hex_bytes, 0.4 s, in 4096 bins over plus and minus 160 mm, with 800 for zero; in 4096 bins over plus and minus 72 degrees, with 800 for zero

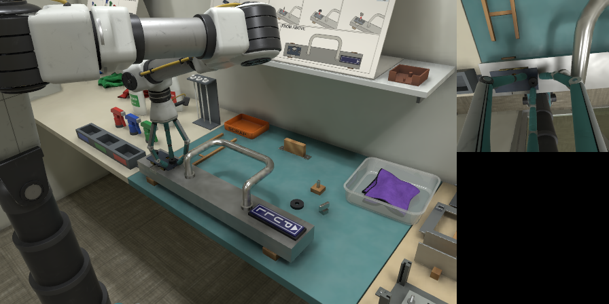R -216 581 923, 0 100 0, 20 0 -98, 33, tips 0 -22 199, 20 11 200, -20 12 200. Base. Camera 672, -4 52 85, 100 8 0

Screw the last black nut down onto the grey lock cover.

7FE8017FC7FC8016ACD08800800800800800800800800800800800800
